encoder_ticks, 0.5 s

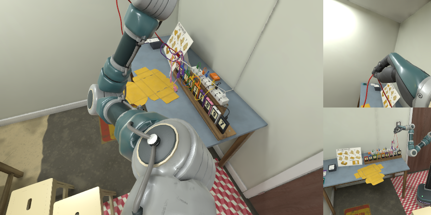R joints 60 35 52 132 -4 -101 -8, 278 -601 1491, 62 -56 -56, 5 -68 73, 0, tips 13 43 124, 22 45 124, 7 50 127, -10 43 56, -22 41 51. Torso joints 872. Base. Head -80 49. Camera 65 -84 1590, 12 -64 -76, -98 -18 0
2729,2441,2642,3547,2005,902,1955,0,13,43,124,22,45,124,7,50,127,-10,43,56,-22,41,51,872,0,0,2048,1140,2604

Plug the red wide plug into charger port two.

2735,2441,2619,3542,1986,907,1971,0,21,82,102,18,32,116,3,28,113,-10,44,55,-21,41,51,872,0,0,2048,1140,2604
